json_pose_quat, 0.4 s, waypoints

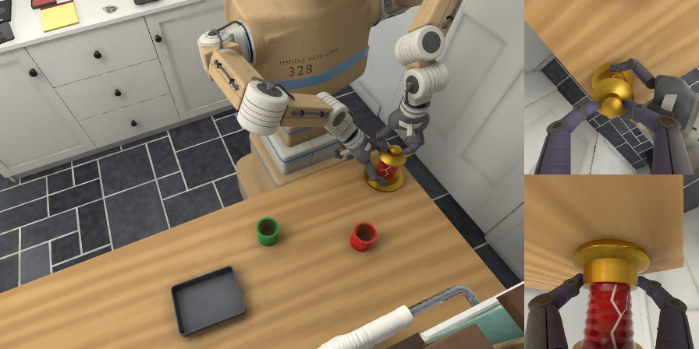R 420 63 32, 45 55 -71, -77 63 0, 72, tips 0 -46 146, 0 42 146. L 423 67 132, 0 1 -100, -57 -82 -1, 36, tips 0 26 146, 0 -26 146. Base. Camera 811 -465 860, -53 19 -82, 41 91 -5
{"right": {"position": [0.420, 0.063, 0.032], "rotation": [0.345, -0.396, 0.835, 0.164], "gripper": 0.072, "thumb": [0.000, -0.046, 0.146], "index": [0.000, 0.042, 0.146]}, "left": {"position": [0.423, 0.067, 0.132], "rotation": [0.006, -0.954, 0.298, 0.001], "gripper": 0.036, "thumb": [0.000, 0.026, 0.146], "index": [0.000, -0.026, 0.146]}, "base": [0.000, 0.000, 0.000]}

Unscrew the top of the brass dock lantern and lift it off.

{"right": {"rotation": [0.345, -0.392, 0.837, 0.162], "gripper": 0.057, "thumb": [0.000, -0.008, 0.137], "index": [0.000, -0.012, 0.125]}, "left": {"position": [0.424, 0.067, 0.131], "rotation": [0.002, -0.856, 0.516, 0.002], "gripper": 0.016, "thumb": [0.000, 0.014, 0.143], "index": [0.000, -0.011, 0.142]}, "base": [0.000, 0.000, -0.001]}
